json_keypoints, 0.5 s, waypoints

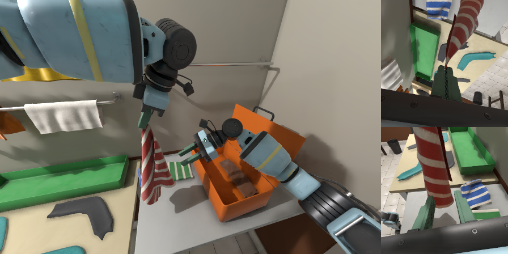R 566 -8 1014, -9 86 -50, 97 19 15, 35. L 526 100 1188, 15 47 -87, -96 -16 -25, 2. Base. Head -4 29. Camera 201 -7 1348, 87 -7 -48, -8 -100 0
{"right": {"points": [576.7, -111.7, 1074.0, 539.5, -13.6, 1009.6, 593.4, -3.3, 1018.1]}, "left": {"points": [508.7, 44.2, 1292.1, 515.6, 98.7, 1184.8, 536.7, 102.3, 1190.3]}, "base": [0.0, 0.0, 0.000], "head": [-0.079, 0.502]}

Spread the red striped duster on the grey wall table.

{"right": {"points": [576.7, -111.2, 1074.4, 539.6, -13.1, 1010.0, 593.4, -2.8, 1018.5]}, "left": {"points": [508.1, 44.0, 1292.1, 513.4, 98.1, 1184.4, 537.8, 102.3, 1190.7]}, "base": [0.4, -0.1, 0.000]}
